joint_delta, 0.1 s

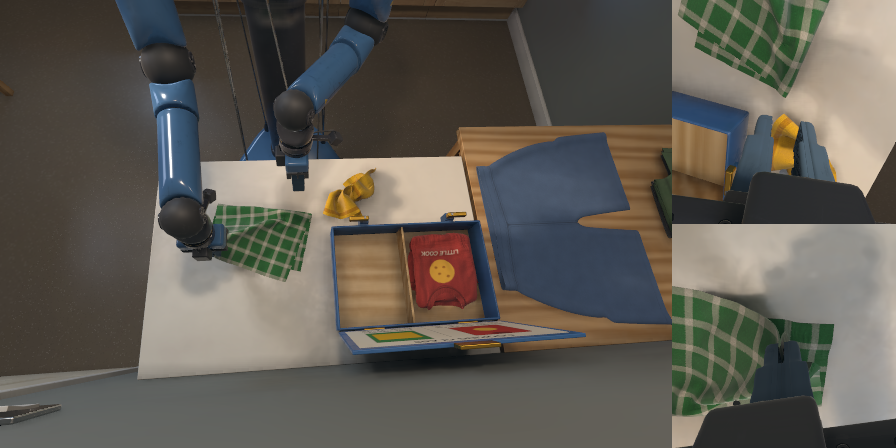R joints -7 17 74 0 -90 7, 538 -158 124, 2 0 -100, 0 -100 0, 3. L joints -33 -7 112 -6 -95 -58, 388 49 178, 21 0 -98, -98 -1 -21, 20. Torso joints 832. Base. Camera 751 64 947, -31 9 -95, 6 100 7

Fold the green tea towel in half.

R498484552502482502497 B500500500
